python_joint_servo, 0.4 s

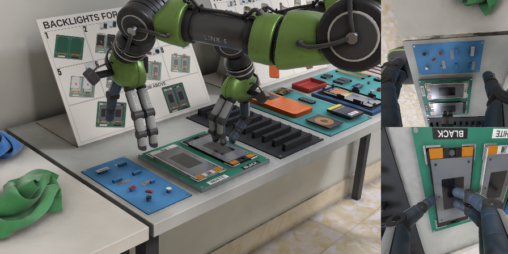R joints -39 13 62 -20 -90 -50, 430 45 836, 2 26 -97, -3 97 26, 28, tips 0 -23 146, 12 22 146, -12 22 147. L joints 21 -12 105 22 -59 145, 431 319 933, -1 0 -100, 99 -15 -1, 126, tips 0 75 145, 12 -74 147, -12 -74 147. Torso joints 812. Base. Camera -379 924 1366, 67 -63 -39, -68 -73 3
right.servo_j([-0.676, 0.219, 1.091, -0.357, -1.564, -0.864])
right.gripper.move(0.028)
right.move_thumb(0.000, -0.023, 0.146)
right.move_index(0.012, 0.022, 0.146)
right.move_middle(-0.012, 0.022, 0.147)
left.servo_j([0.368, -0.215, 1.835, 0.379, -1.026, 2.525])
left.gripper.move(0.126)
left.move_thumb(0.000, 0.075, 0.145)
left.move_index(0.012, -0.074, 0.147)
left.move_middle(-0.012, -0.074, 0.147)
torso.move(0.812)
base.move(0.000, 0.000, 0.000)

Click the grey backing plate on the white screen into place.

right.servo_j([-0.697, 0.172, 1.215, -0.463, -1.544, -1.105])
right.gripper.move(0.058)
right.move_thumb(0.000, -0.039, 0.146)
right.move_index(0.012, 0.038, 0.146)
right.move_middle(-0.012, 0.038, 0.147)
